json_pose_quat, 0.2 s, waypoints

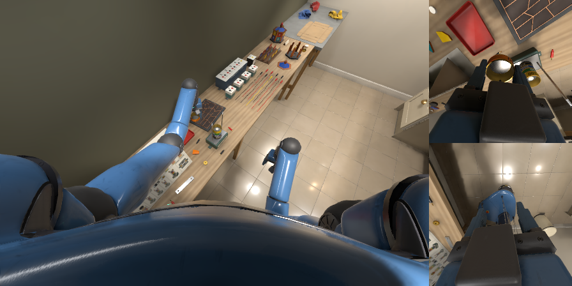R 381 -292 168, 0 0 -100, -43 -90 0, 69. L 663 152 212, 0 1 -100, 26 -97 -1, 58. Base. Camera 96 3 909, 48 2 -88, 5 -100 0
{"right": {"position": [0.381, -0.292, 0.168], "rotation": [0.002, 0.976, -0.219, 0.000], "gripper": 0.069}, "left": {"position": [0.663, 0.152, 0.212], "rotation": [0.003, -0.991, -0.130, 0.002], "gripper": 0.058}, "base": [0.000, 0.000, 0.000]}

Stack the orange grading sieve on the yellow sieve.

{"right": {"position": [0.380, -0.292, 0.168]}, "left": {"position": [0.653, 0.090, 0.206], "rotation": [-0.001, -0.997, -0.083, 0.002], "gripper": 0.048}}
